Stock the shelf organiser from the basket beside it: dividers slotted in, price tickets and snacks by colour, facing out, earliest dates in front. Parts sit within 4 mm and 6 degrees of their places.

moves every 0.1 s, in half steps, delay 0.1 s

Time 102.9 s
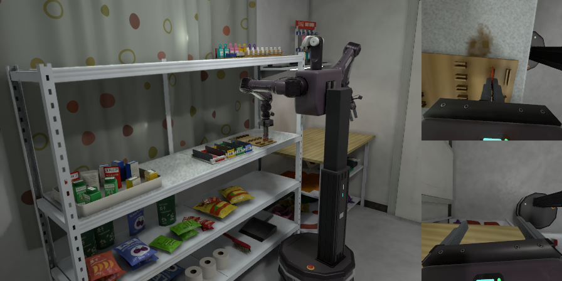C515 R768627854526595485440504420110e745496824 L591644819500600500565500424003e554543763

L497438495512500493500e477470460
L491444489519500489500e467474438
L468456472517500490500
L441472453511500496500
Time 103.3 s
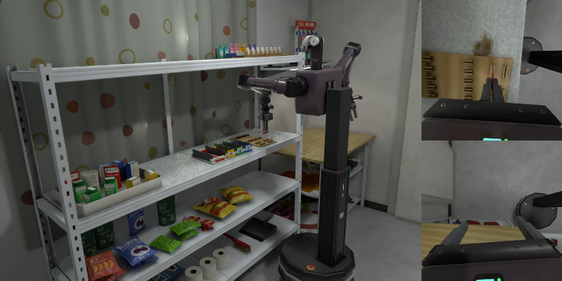C515 R768627854526595485440503420110e745495825 L590631818505599509565503424003e549537753

L425486442506500499500
L419496436503500501500
L421500430502500503500
L423500427501498506500e492498410
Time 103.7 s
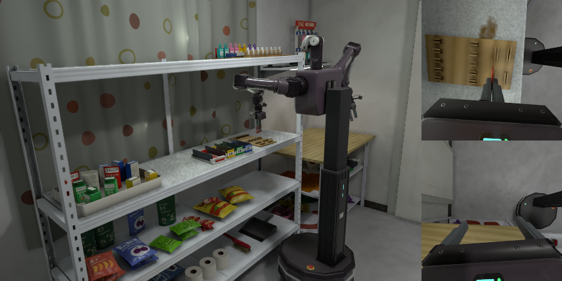C515 R768627853526595485440504420110e745496825 L575627806507599515565507425003e541536732

L423498427e498498409
L424498424500500504500e505506412
L426500420501500506500e511508411
L426500420501500506500
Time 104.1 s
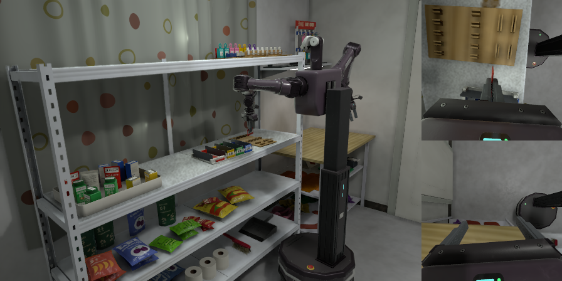C515 R768627853526595485440504420110e745496825 L558627790503599516566510425003e541537710

L429500421499500505500
L433500419499498505500
L433500416499498505500
L437498414500500507500
